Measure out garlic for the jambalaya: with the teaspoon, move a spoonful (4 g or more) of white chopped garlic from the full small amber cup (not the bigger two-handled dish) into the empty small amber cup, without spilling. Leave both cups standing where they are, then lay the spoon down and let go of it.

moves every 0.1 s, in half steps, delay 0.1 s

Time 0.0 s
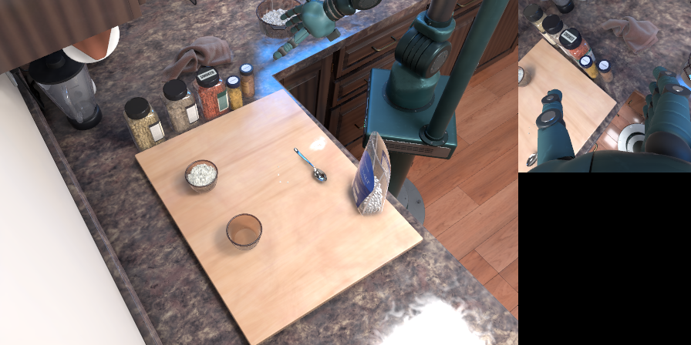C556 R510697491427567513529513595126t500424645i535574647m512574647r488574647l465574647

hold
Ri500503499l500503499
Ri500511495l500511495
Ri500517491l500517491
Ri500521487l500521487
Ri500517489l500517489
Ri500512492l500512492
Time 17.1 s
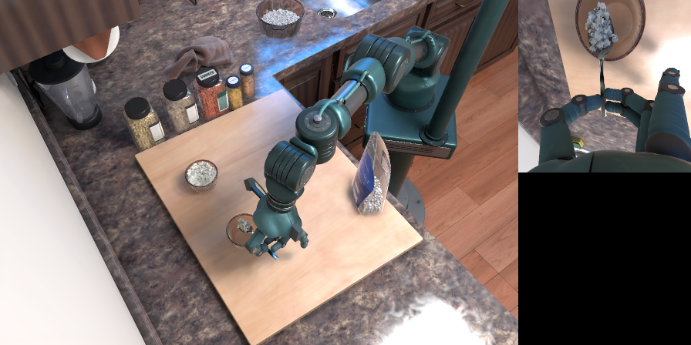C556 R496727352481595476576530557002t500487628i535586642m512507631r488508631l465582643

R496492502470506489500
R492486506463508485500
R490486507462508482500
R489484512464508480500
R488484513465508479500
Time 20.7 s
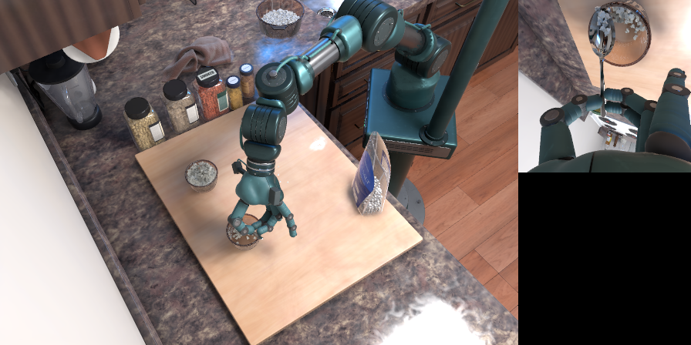C556 R488721358487585449582539543001t500487629i535590639m512507631r488507631l465582643

R482520508543504510500
R487512505527506503500
R490506505513504501500
hold
hold
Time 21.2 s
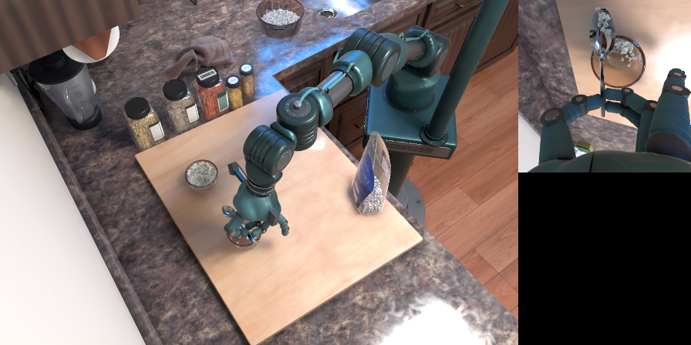C556 R485725360479595477580530553001t500487629i535590639m512507631r488507631l465582643

hold
hold
hold
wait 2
R504498504500506497500
R512496508500510494500
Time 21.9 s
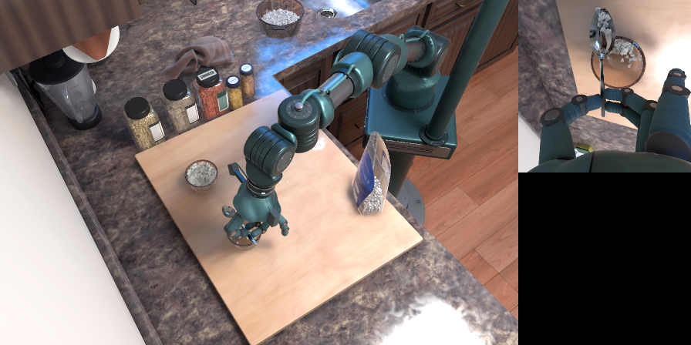C556 R485725360479595478579530553001t500487629i535590639m512507631r488507631l465582643

R522492515498518490500
R531490520499526486500
R536490525499532483500
R538498527501534482500
R537504531501534482500
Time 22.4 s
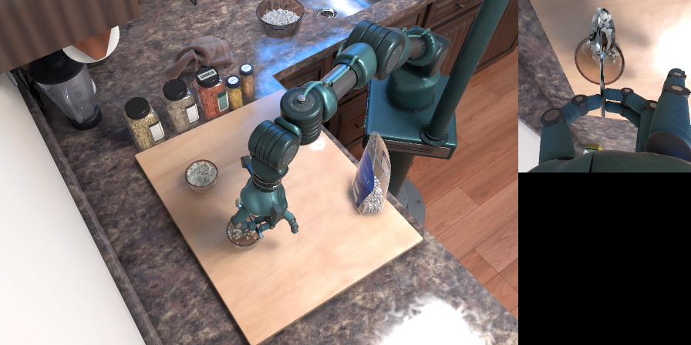C556 R492723365485597481591521535001t500487629i535590639m512507631r488507631l465582643

R537510531503534481500
R534514531503534481500
R534518531506534481500
R530520533508534483500
R531522534508534483500
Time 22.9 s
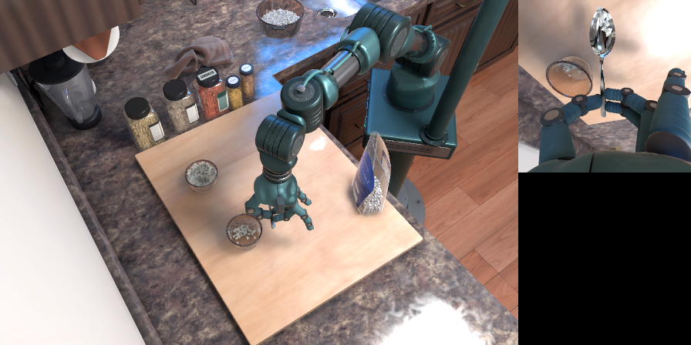C556 R500726372494599486599507509001t500487629i535590639m512507631r488507631l465582643

R530528536508534483500
R528534537511532483500
R528542537513532482500
R528542537513532482500
R524544533514528485500
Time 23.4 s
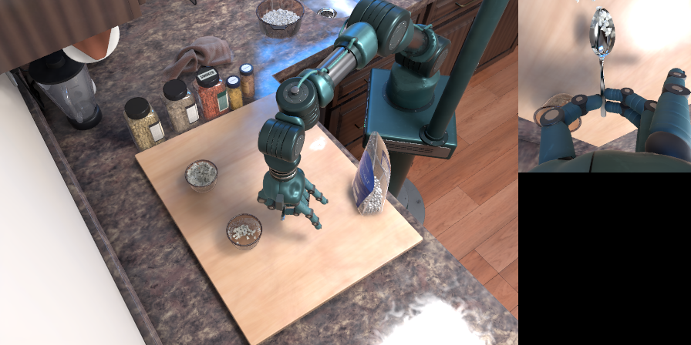C556 R508735382507600495597493478001t500487629i535590639m512507631r488507631l465582643

R518544528512522487500
R512544516509512490500
R506538508507506493500
R503528503
R500518500503500497500
